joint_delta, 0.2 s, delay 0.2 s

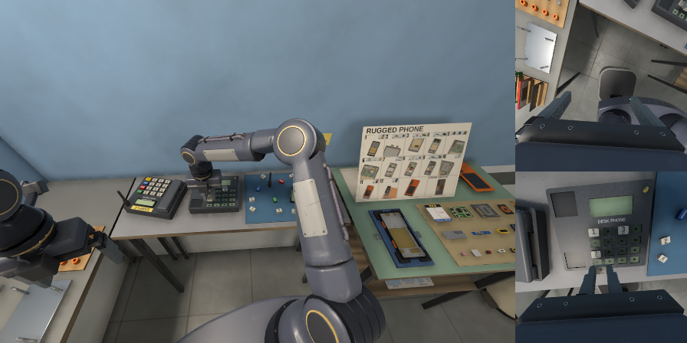R joints -6 57 26 74 -44 69 63, 546 -28 86, 0 -1 -100, -30 -95 1, 19. L joints -31 -10 -13 112 -22 85 21, 300 233 289, 0 0 -100, 0 -100 0, 110. Torso joints 539. Base. Camera 48 -27 704, 65 -25 -72, -35 -94 0

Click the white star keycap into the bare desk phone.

R491514496490501493509481 L500500500500500500499500 B500500500
